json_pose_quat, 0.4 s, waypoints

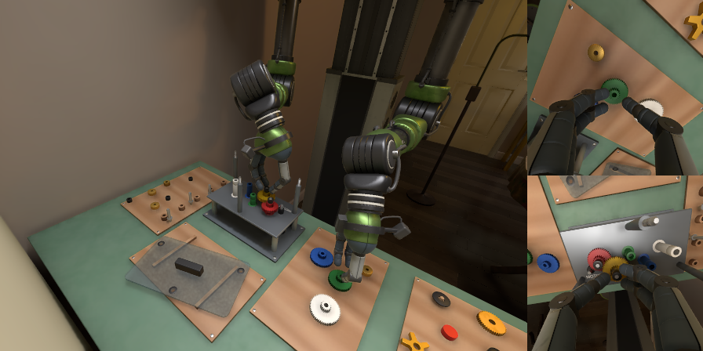R 446 -1 126, 0 -4 -100, -7 -100 4, 12, tips 0 -15 145, 12 14 147, -12 14 147. L 485 231 48, -1 0 -100, 87 49 -1, 18, tips 0 18 145, 12 -16 146, -12 -16 146. Base. Camera 853 271 459, -69 -49 -53, -61 79 6
{"right": {"position": [0.446, -0.001, 0.126], "rotation": [0.019, 0.999, -0.033, 0.003], "gripper": 0.012, "thumb": [0.000, -0.015, 0.145], "index": [0.012, 0.014, 0.147], "middle": [-0.012, 0.014, 0.147]}, "left": {"position": [0.485, 0.231, 0.048], "rotation": [0.003, -0.505, -0.863, 0.004], "gripper": 0.018, "thumb": [0.000, 0.018, 0.145], "index": [0.012, -0.016, 0.146], "middle": [-0.012, -0.016, 0.146]}, "base": [0.000, 0.000, 0.000]}

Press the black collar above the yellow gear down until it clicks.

{"right": {"position": [0.441, -0.003, 0.140], "rotation": [0.002, 0.999, -0.033, -0.002], "gripper": 0.013, "middle": [-0.012, 0.015, 0.147]}, "left": {"index": [0.012, -0.017, 0.146], "middle": [-0.012, -0.017, 0.146]}}
